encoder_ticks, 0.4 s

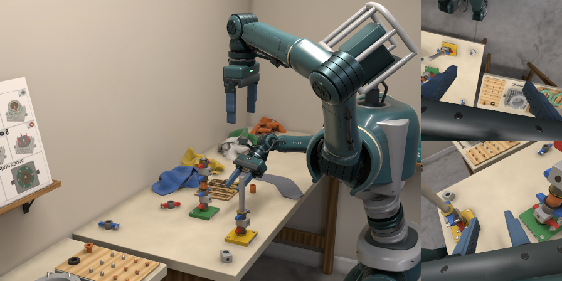R joints 42 45 -53 110 -99 47 -26, 469 -56 953, 28 77 -57, 94 -34 0, 43. L joints 10 138 24 105 -33 103 -151, 286 302 1308, 0 0 -100, 0 100 0, 110. Torso joints 422. Base. Camera -211 1429 1605, 44 -85 -29, -89 -46 0
2528,2564,1441,3298,921,2588,1758,43,2162,3618,2321,3242,1672,3218,325,110,422,0,0,2048

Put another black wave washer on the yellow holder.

2515,2573,1484,3220,725,2531,1992,43,2162,3618,2321,3242,1672,3218,325,110,422,0,0,2048
